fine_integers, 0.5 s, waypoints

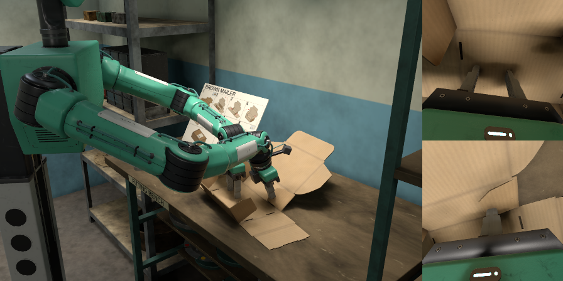R 706 -79 38, 31 13 -94, 27 -96 -4, 0. L 590 -1 15, 4 1 -100, 28 -96 0, 52. Base. Camera 432 -1245 669, 6 94 -35, 100 -7 -1
70552,-7888,3798,-29871,-4010,-5041,0,58968,-54,1521,-31051,-4404,-687,5235,0,0,0

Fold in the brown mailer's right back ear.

66279,-11595,7798,-29858,-4006,-5032,42,59021,22,912,-31013,-4547,-533,5238,5,-1,6
